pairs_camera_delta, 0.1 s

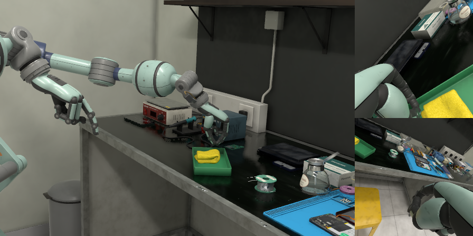R -250 31 979, -3 97 23, 99 5 -10, 0, tips 33 78 94, 29 109 121, 5 40 64, -10 38 59. L 126 80 1416, -4 97 23, -100 -3 -5, 0, tips 16 -41 120, 17 -52 121, 6 -44 72, -10 -40 64. Camera 460, 4 -97 -23

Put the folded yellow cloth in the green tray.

R: position x=+0 y=-1 z=+0 thumb thumb_x=+0 thumb_y=+0 thumb_z=+0 index index_x=+0 index_y=+0 index_z=+0 middle middle_x=+0 middle_y=+0 middle_z=+0 ring ring_x=+0 ring_y=+0 ring_z=+0 | L: position x=+1 y=+1 z=-1 rotation rx=+0.1 ry=-1.3 rz=-0.2 grip=+8 thumb thumb_x=-1 thumb_y=+10 thumb_z=+4 index index_x=-2 index_y=-11 index_z=+4 middle middle_x=+0 middle_y=+0 middle_z=+2 ring ring_x=+0 ring_y=+0 ring_z=+3
